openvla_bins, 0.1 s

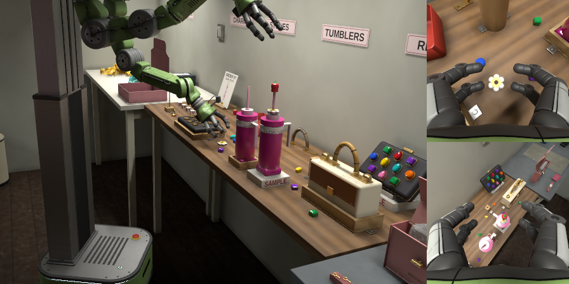R 178 -345 1364, 61 79 -6, -44 27 -86, 82, tips 19 -49 147, 18 49 147, -18 49 147, -18 -49 147. L 47 -37 1811, 67 74 6, -25 30 -92, 47, tips 18 32 131, 18 -31 131, -18 -32 131, -18 32 130. Base. Camera 593, 3 -95 -32

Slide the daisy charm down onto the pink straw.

128 128 128 128 128 128 166 128 128 128 128 128 128 128 128 128 128 128 128 128 129 128 128 128 128 95 128 128 128 128 128 128 128 128 128 128 128 128 128 128 128
